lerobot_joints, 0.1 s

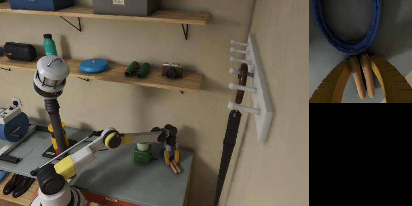R joints -50 73 110 -12 93 -77, 567 555 10, 12 -17 -98, 81 59 0, 45. Torso joints 15. Camera 790 -698 1245, -24 83 -50, 96 28 0
{"j1.pos": -49.8, "j2.pos": 73.0, "j3.pos": 109.8, "j4.pos": -11.6, "j5.pos": 92.8, "j6.pos": -76.7, "grip.pos": 40, "t1.pos": 14.6}

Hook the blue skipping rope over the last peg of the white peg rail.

{"j1.pos": -49.8, "j2.pos": 73.1, "j3.pos": 109.9, "j4.pos": -11.6, "j5.pos": 92.8, "j6.pos": -76.7, "grip.pos": 31, "t1.pos": 14.6}
